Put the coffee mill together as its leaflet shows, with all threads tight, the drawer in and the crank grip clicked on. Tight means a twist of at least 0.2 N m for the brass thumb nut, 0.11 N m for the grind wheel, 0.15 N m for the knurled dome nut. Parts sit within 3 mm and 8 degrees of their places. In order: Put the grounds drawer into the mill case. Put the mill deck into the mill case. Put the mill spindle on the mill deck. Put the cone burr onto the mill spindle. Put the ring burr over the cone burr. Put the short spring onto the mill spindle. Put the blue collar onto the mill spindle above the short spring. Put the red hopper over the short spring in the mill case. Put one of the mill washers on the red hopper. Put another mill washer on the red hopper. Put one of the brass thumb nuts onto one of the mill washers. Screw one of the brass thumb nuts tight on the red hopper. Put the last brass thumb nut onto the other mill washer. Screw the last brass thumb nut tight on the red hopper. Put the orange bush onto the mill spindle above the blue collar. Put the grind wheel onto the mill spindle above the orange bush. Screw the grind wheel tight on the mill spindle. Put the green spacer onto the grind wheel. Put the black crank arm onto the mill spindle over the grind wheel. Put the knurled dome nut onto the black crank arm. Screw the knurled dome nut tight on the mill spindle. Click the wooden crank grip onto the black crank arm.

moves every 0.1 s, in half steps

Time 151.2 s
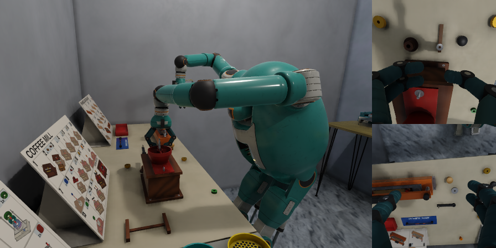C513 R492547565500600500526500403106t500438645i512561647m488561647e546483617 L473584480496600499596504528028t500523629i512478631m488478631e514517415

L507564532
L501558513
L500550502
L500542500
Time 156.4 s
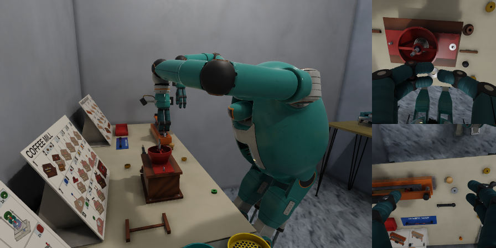C513 R492547565500600500526500403106t500438645i512561647m488561647e546483617 L478557453502600496464505593005t500513629i512491631m488491631e521504396

L507494444500410500500
L508494442500408500500
L508494442500408498500
L507494444500408498500
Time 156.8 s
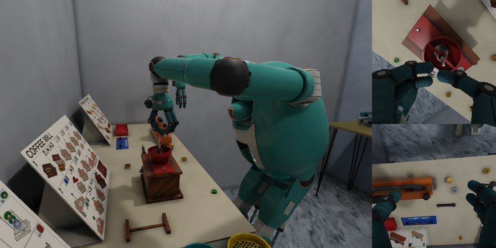C513 R492547565500600500526500403106t500438645i512561647m488561647e546483617 L480556441505600498413505549005t500513629i512491631m488491631e526503386

L507500444500410500500
L507508446500414500500
L507526452500424498500
L506550460500436498500
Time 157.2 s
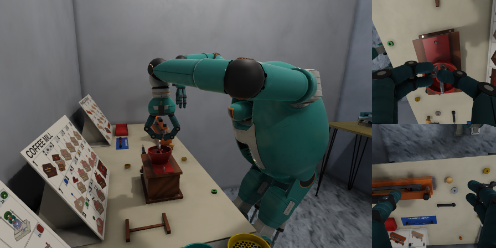C513 R492547565500600500526500403106t500438645i512561647m488561647e546483617 L482560430506600501401506489005t500513629i512491631m488491631e532504378

L503568472500454500500
L502568484500474500500
L502562492500488500500
L500552498
